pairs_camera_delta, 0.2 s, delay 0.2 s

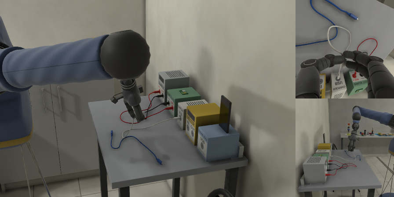R -46 73 1517, 15 69 70, -39 -61 69, 0, tips 0 -14 158, 15 4 160, -15 13 161. Camera 778, 0 -91 -41

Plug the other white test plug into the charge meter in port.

position x=+85 y=+26 z=-28 rotation rx=+8.7 ry=-3.7 rz=+11.5 thumb thumb_x=+0 thumb_y=+7 thumb_z=-4 index index_x=+0 index_y=-6 index_z=-4 middle middle_x=+0 middle_y=-9 middle_z=-5
